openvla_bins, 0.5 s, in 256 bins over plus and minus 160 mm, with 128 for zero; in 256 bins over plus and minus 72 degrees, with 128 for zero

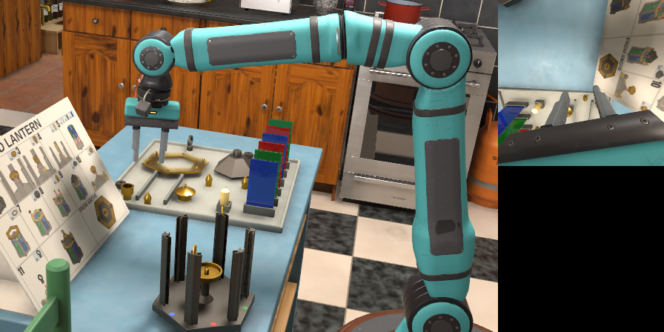R -215 -22 1401, -13 92 38, -98 -7 -17, 44. Camera 731, 8 -91 -39

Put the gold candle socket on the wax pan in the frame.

87 117 208 127 137 133 102
